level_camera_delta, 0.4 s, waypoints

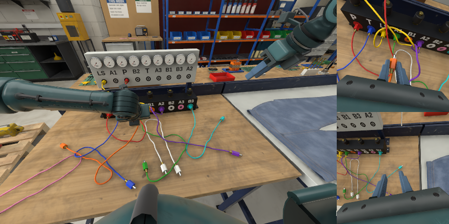R 305 150 394, -20 85 49, 92 -1 39, 32. L -134 331 367, -11 78 62, 98 -1 19, 18. Base. Camera 451, 0 63 77, 100 0 0

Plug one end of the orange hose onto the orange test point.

R500500500 L521550529500506500482 B500500500
